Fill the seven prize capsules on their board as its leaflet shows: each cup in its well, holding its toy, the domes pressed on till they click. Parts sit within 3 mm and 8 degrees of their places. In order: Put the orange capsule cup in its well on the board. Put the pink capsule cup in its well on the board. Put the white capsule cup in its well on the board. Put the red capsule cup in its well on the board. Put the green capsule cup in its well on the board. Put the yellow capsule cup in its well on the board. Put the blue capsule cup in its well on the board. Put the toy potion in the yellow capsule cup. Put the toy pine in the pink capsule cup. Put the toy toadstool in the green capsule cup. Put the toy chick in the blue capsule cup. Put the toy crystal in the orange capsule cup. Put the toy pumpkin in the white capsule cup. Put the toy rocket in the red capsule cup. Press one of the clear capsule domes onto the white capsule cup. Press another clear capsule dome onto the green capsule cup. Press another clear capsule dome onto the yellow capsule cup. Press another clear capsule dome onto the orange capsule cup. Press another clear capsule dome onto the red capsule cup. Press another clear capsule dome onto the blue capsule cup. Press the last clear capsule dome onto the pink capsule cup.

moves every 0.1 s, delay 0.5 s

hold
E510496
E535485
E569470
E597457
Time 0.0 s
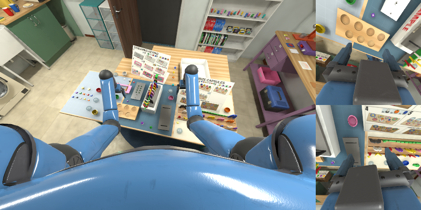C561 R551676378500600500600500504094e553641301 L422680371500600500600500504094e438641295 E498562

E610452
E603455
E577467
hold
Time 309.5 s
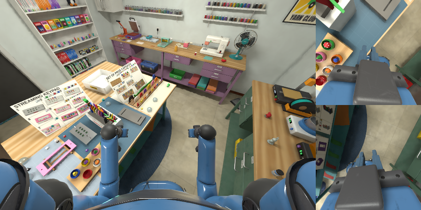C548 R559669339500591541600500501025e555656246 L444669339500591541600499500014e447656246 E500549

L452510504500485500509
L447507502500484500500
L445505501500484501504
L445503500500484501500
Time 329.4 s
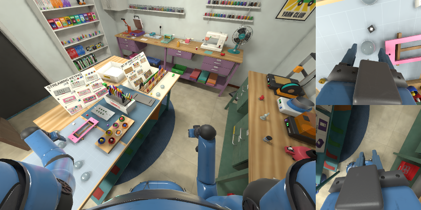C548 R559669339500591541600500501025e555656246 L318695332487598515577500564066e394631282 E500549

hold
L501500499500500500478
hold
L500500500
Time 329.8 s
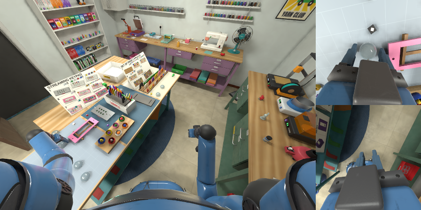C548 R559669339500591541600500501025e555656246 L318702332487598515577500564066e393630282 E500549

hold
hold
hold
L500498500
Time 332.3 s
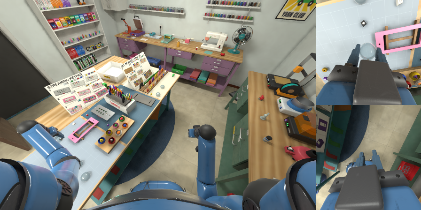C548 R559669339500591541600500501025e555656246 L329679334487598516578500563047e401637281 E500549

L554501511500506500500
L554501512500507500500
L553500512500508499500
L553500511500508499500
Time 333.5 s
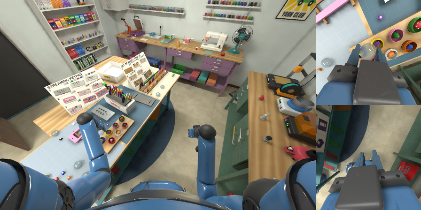C548 R559669339500591541600500501025e555656246 L396680348492598518592501540047e436653272 E500549

hold
hold
hold
L500510501
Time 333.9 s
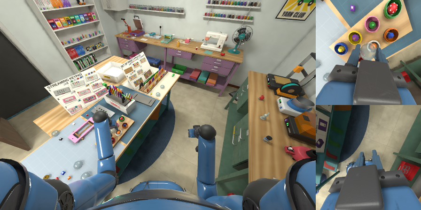C548 R559669339500591541600500501025e555656246 L418680353494598519597501526047e441654270 E500549

L499519501
L499520501500501501500
L499516500
L500509500500500500500
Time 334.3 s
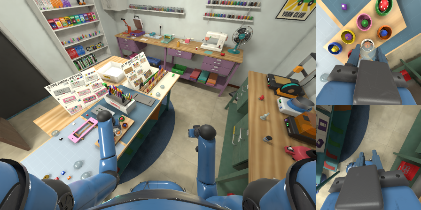C548 R559669339500591541600500501025e555656246 L423681354496598519597500523047e442654270 E500549

hold
hold
L501500499
L501501499
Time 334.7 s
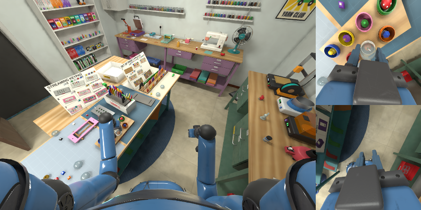C548 R559669339500591541600500501025e555656246 L422687354495598519597500523047e442654269 E500549

L500502499
L500503500
L500503500
L500503500
hold
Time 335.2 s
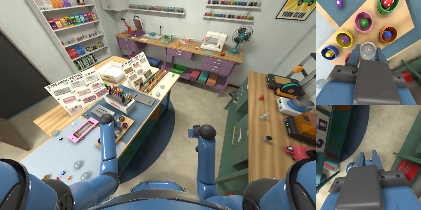C548 R559669339500591541600500501025e555656246 L422689354495598519597500523047e443654268 E500549

hold
hold
L500502500500500500505
L500505500
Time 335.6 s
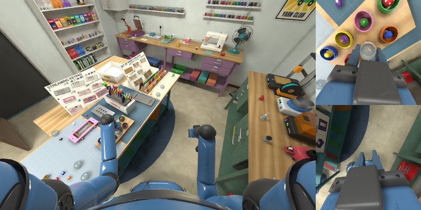C548 R559669339500591541600500501025e555656246 L423691354495598519597500523047e443654268 E500549

L500506500
L500506499
L500508499
L500510499
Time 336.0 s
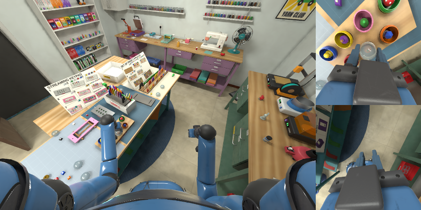C548 R559669339500591541600500501025e555656246 L422691354495598519597500523049e443654268 E500549

hold
hold
L500504499
L500500499
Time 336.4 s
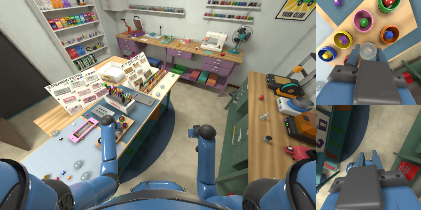C548 R559669339500591541600500501025e554656247 L422692355495598520597500523050e443654268 E500549

L500496500
L500492500
L500490499
L500491499
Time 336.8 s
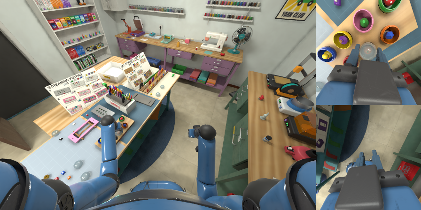C548 R559669339500591541600500501025e554656247 L422693355495598520597500523050e443654268 E500549

L500494500
hold
hold
L500504501
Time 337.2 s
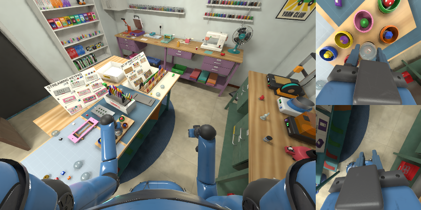C548 R559669339500591541600500501025e555656246 L423690354495598519597500523050e443654267 E500549

L500508501
L501508500
L500506500500500500513
L500504500
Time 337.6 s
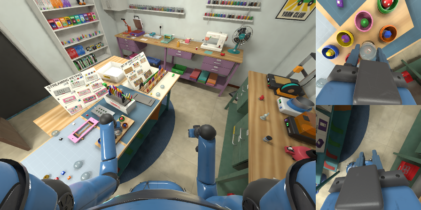C548 R559669339500591541600500501025e555656246 L422689354495598519597500523050e443654268 E500549

L500501500
hold
hold
hold
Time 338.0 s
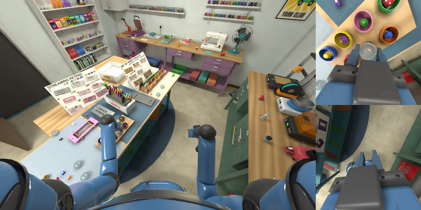C548 R559669339500591541600500501025e555656246 L423691354495598519597500523050e443654268 E500549

L500498500
L500492500
L500485500
L500479500
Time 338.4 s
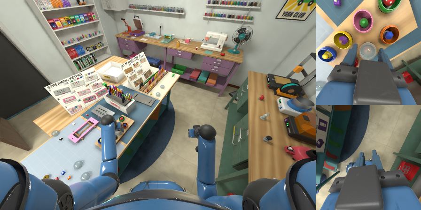C548 R559669339500591541600500501025e555656246 L423692354495598519597500523063e443654268 E500549

L500476500
L500478500
L500483500
L500491500
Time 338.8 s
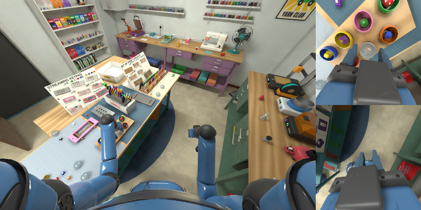C548 R559669339500591541600500501025e555656246 L423690354495598519597500523063e443654268 E500549

L500497500
hold
hold
B500500499
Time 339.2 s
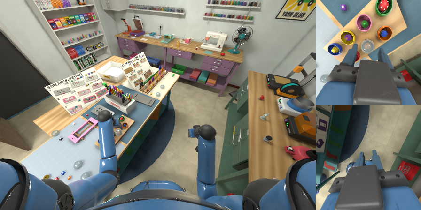C548 R559669339500591541600500501025e555656246 L423680355495598519597500523063e442653271 E500549

B505502492
B514505479
B523507466
B527508459
B527509458
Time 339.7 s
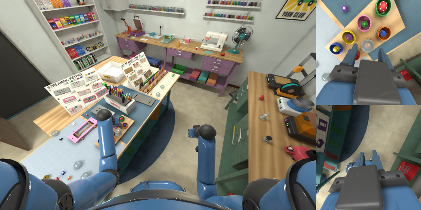C548 R559669339500591541600500501025e555656246 L423679355495598519597500523063e442653272 E500549

B523507465
B515504477
hold
hold
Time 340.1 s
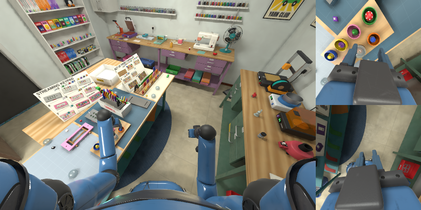C548 R559669340500591542600500501025e555656247 L423679355495598520597500523063e442653271 E500549

hold
hold
hold
hold
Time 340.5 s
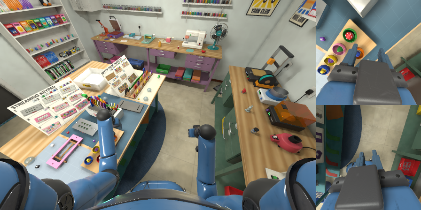C549 R559669338500591541600500501025e555656244 L423679354495598519597500523063e442653270 E500549

hold
hold
hold
hold
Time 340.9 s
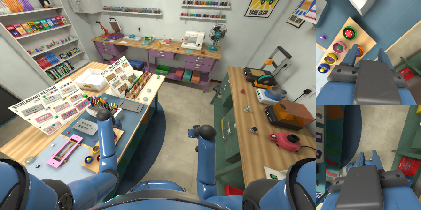C548 R559669339500591541600500501025e555656247 L423679355495598519597500523063e442653273 E500549

L488497500500497500500
L475493501500494500500
L463489501500491500500
L455487500500489500503
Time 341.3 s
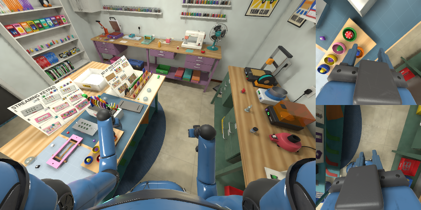C548 R559669339500591541600500501025e555656246 L422679355495598519597500523063e442653272 E500549

L450486499500488500500
L449485499501488501504
L449485500501489501500
L449485501501489501505
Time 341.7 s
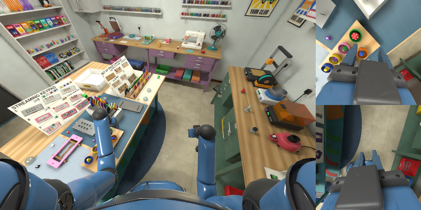C548 R559669339500591541600500501025e555656246 L415677354494598519596500528063e440653273 E500549

L449485501501489501500
L449485499500490501500
L449485497500491500500
L450485495500491500500
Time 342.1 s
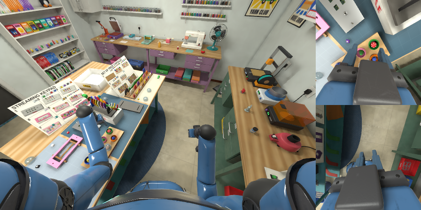C548 R559669339500591541600500501025e555656246 L396671354491598518590500543063e433650279 E500549

L451485491499490500500
L451485488499490500503
L452485484500491500500
L453486480500491500504
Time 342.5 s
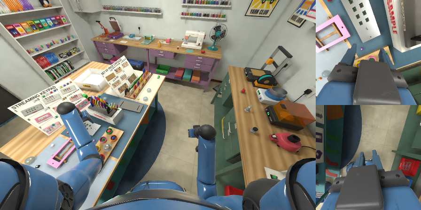C548 R559669339500591541600500501025e555656246 L371664354488598517581500559068e421644286 E500549

L455487476500490500500
L456487473500490501500
L458487471500490501500
L458487471500491500500
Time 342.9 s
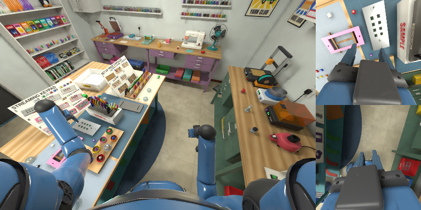C548 R559669339500591541600500501025e555656246 L349658350486598514572500570068e409637290 E500549

L458488471500491500500
L458488471500491501500
L458487470500491501500
L458487470500492500500
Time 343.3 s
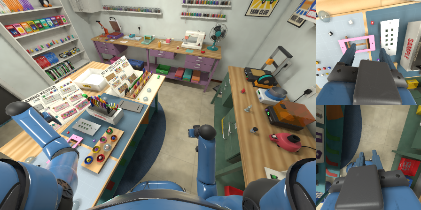C548 R559669339500591541600500501025e555656246 L331653341485598512562500578072e397630289 E500549

L458487471500492500500
L458487471500492501500
L460488472500493501500
L463489475500494500500
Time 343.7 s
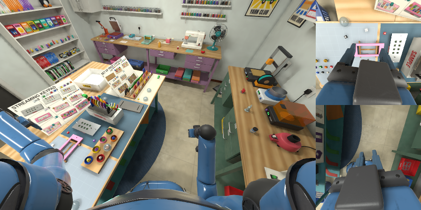C548 R559669339500591541600500501025e555656246 L310647326483598510549500587072e386622285 E500549

L471491480500495500500
L479493485500496501500
L489496492
hold
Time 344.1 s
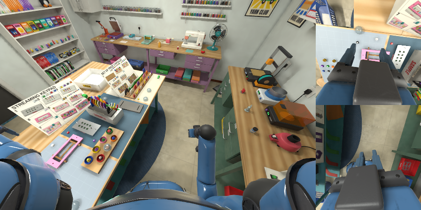C548 R559669339500591541600500501025e555656246 L292642313482598508538500592072e374610280 E500549

hold
hold
L500500500
R500501500 L500501500
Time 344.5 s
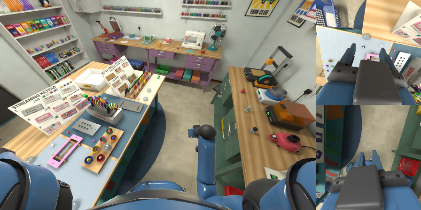C548 R559669339500591541600500501025e555656246 L280638305482598507532499595072e366596276 E500549

R500505500e500505500 L500505500e500504500
R500511500e500512500 L500510500e500511500
R500516500e500518501 L500516500e500517500
R500520500e500520500 L500520500e500520500
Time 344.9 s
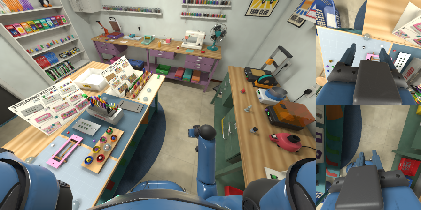C548 R559669339500591541600500501025e555656246 L280638305481598507532500595072e366596276 E500549

R500525500e500520497 L500525500e500522500
R500525500e500520497 L500524500e500521500
R500521499e500520499 L500521500e500520500
R500519499e500520500 L500519500e500520500
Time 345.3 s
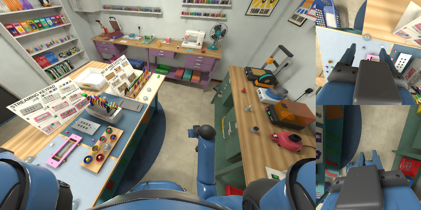C548 R559669339500591541600500501025e555655246 L280638305481598507532500595072e366595276 E500549

R500520500e500520500 L500519500e500520500
R500521500e500520500 L500520500e500520500
R501519500e500520500 L500519500e500520500
R501519500e500520500 L500519499e500520500
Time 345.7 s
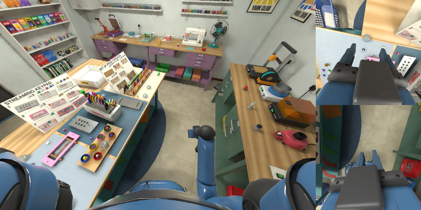C548 R559671339500591541600500501025e555655245 L280640305481598507532500595072e366595276 E500549

R500519500e500520501 L500519499e500520500
R500519500e500520500 L501519500e500520500
R500519500e500520500 L501519500e500520500
R500519500e500520500 L500519500e500520500
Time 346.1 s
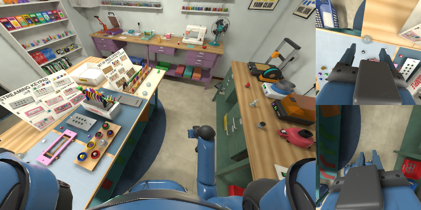C548 R559671339500591541600500501025e555655245 L280640305481598507532500595072e366595276 E500549

R500520499e500520500 L500520500e500519500
R500520500e500520500 L500519500e500519500
R500520500e500520500 L500519500e500520500
R500519500e500520500 L500519500e500520500
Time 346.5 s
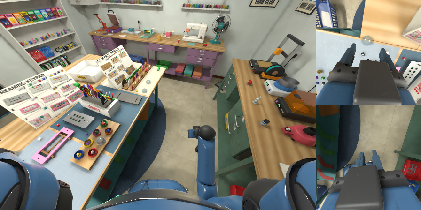C548 R559671339500591541600500501025e555655245 L280640305481598507532500595072e366595276 E500549

R500517500e500520501 L500517500e500519500
R500513500e500520504 L500513500e499517500
R500507500e500513503 L500507500e499511500
hold
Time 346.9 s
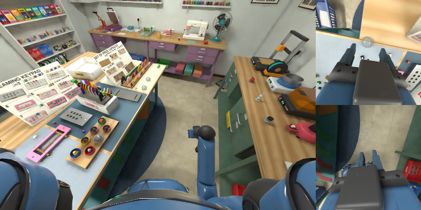C548 R559671339500591541600500501025e555655245 L280640305481598507532500595072e366595276 E500549

hold
hold
hold
hold
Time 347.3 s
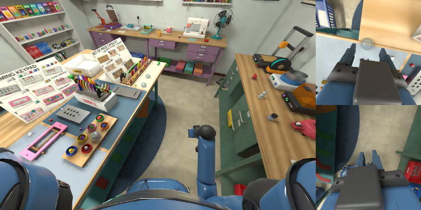C548 R559669339500591541600500501025e555655246 L280638305481598507532500595072e366595276 E500549

L499509499500500500495
L499518498499499500494
L499520498
L499518499
L499518500
